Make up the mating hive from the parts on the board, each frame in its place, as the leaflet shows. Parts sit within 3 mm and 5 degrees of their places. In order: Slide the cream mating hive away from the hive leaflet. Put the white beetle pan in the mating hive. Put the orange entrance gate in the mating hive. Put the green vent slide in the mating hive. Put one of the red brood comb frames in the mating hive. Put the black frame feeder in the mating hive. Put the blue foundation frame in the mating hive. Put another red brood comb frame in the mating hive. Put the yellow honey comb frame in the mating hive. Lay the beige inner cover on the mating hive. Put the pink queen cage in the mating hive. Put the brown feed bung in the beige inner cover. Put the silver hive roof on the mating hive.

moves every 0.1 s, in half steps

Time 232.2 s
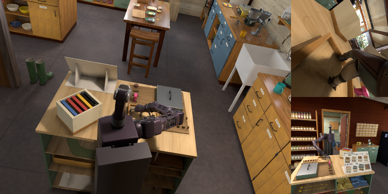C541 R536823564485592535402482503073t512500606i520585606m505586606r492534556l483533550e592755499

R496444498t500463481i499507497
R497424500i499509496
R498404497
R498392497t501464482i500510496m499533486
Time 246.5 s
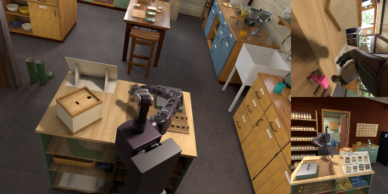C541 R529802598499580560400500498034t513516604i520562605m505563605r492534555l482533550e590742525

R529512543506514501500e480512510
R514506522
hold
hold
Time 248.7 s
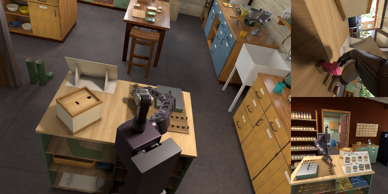C541 R533814608503579562400500505034t513516604i520562605m505563605r492534555l482533550e582752527

hold
Rt500504500i500495500m500495500
Rt500503500i500495500m500495500
Rt500503500i500495500m500495500
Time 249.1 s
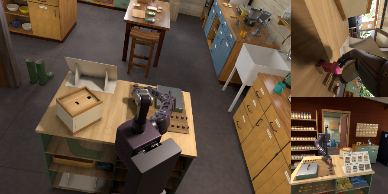C541 R533814608503579562400500505024t513520604i520556605m505557605r492534555l482533550e582752527

Rt500503500i500494500m500495500
Rt500504500i500494500m500495500
Rt500499500i500498500m500499500
Rt500505499i499497499m500498499
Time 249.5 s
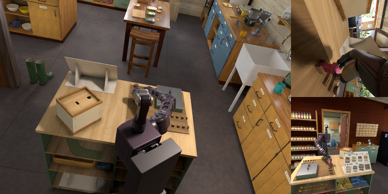C541 R533814608503579562400500505019t513521605i520553606m505553606r492534555l482533550e582752527

Rt501510498i499496498m500497498r500500498l500500498
Rt501514497i499494498m500495498l501500498
Rr500500497
R498498497t501513497i499493498m500494498l501501498
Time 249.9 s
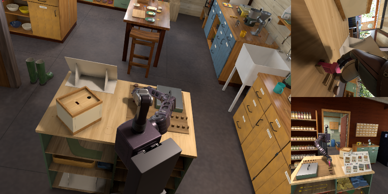C541 R533814608503579562400500505018t513522604i520553606m506553605r492534553l483533548e582752527

Ri499492498r500500498
Rr500500498l500500498
hold
R500486497r500500498l500500498
R500464497
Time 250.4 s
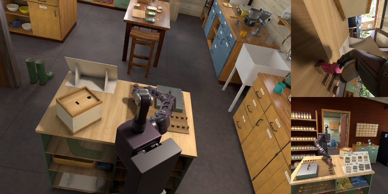C541 R533812608503579562400500505018t513522605i520552606m506552605r492534550l482533545e582751527

R500438497r500500498l500501498
R498414497
R496396495
R492384493500498500500r500501499l500501499e523438500
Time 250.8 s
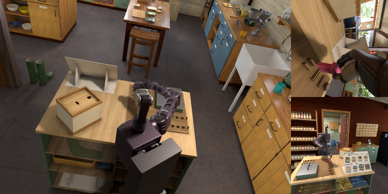C541 R533795608503579562400500505018t513522605i520552606m506552605r492534548l482534544e587742527

R476390483500494500500
R451402467498488501500
R428428450499484498500
R412452439500480500500i499493498m499494498r499501499
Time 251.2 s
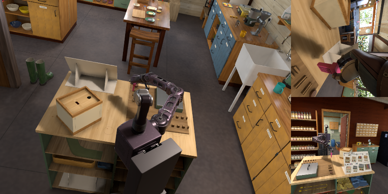C541 R522777600498579562400501496018t513522605i520552606m506552605r492535548l482535543e589733527

R404468435500478500500
R403472434498476501500
R400472433498476501500
R402472432500476500500e464478513
